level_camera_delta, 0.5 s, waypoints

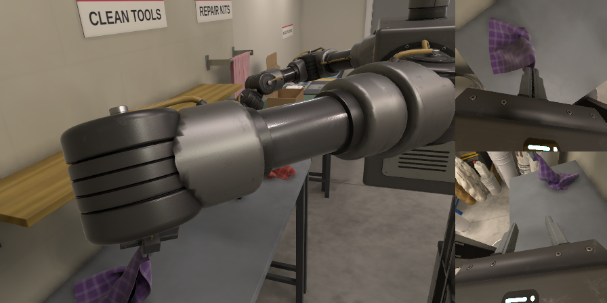R -15 398 940, -32 53 -78, -93 0 38, 52. L -208 460 589, -26 87 42, 93 10 36, 2. Base. Camera 637, -3 38 92, 100 8 0

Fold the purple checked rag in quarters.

R496500489487500505505 L548434538503535500498 B500500500
